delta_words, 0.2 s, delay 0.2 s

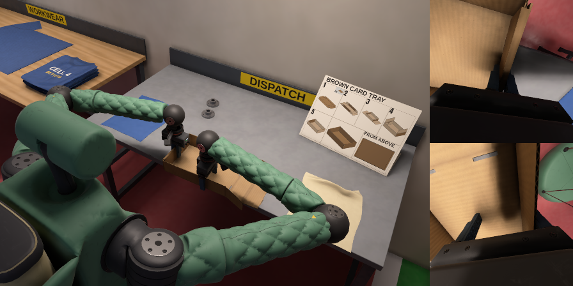R -6 1041 976, 2 100 4, -46 4 -89, 91. L -148 1030 1115, 0 100 0, -88 0 48, 10. Base. Camera 1054, 1 65 76, 100 -2 0

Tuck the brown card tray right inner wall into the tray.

R right 2 down 11 near 2 tipnear 2 cw 1 tipleft 1 close 1 L down 13 tipaway 0 open 14 B500500500
